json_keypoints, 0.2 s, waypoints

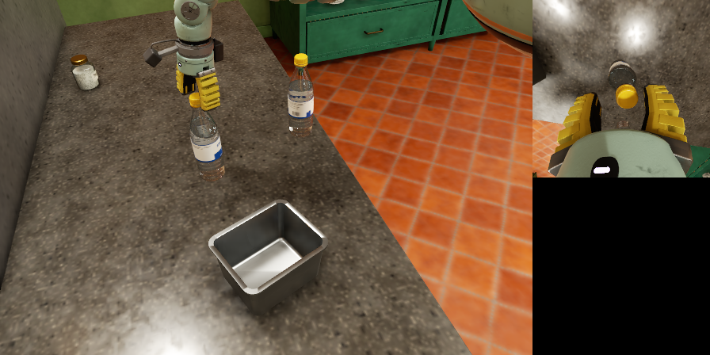R 382 450 990, 2 11 -99, 90 43 7, 57. Camera -350 483 1420, 71 -16 -68, -27 -96 -5
{"arm": {"points": [379.6, 436.3, 1109.6, 347.4, 433.1, 987.9, 416.5, 466.1, 992.9]}}

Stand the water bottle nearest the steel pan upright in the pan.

{"arm": {"points": [375.8, 421.8, 1099.5, 345.2, 443.9, 979.5, 418.7, 459.3, 987.3]}}
